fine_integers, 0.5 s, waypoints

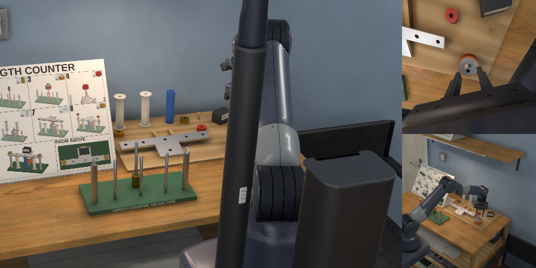R 636 -172 950, -1 0 -100, 54 -84 -1, 38. Base. Camera -951 588 1805, 82 -33 -46, -35 -94 6
63552,-17208,95003,-30113,-8744,168,3757,0,0,0

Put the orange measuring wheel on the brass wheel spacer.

63407,-17041,91910,-30143,-8779,54,3757,-3,9,0
